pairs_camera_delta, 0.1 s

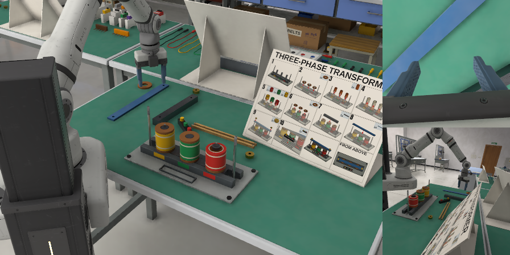R -146 -172 1685, 0 85 52, 94 -17 28, 77. Base. Camera 1620, 0 -85 -52

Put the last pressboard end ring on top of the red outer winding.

position x=-20 y=-20 z=+62 rotation rx=+0.2 ry=-6.7 rz=-4.3 | base forward=+0 left=+0 turn_left=+0.0
